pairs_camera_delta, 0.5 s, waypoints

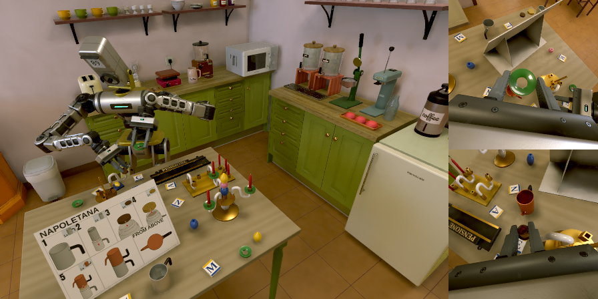R -489 94 1229, 69 71 15, -36 51 -78, 19. L -368 -22 1100, -16 97 -19, -97 -11 22, 50. Base. Camera 914, -3 -84 -55

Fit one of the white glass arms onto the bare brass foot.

R: position x=-2 y=+6 z=+0 rotation rx=-0.5 ry=+0.0 rz=+0.2 grip=-10 | L: position x=+0 y=+0 z=+0 grip=-8 | base forward=+0 left=+0 turn_left=+0.0
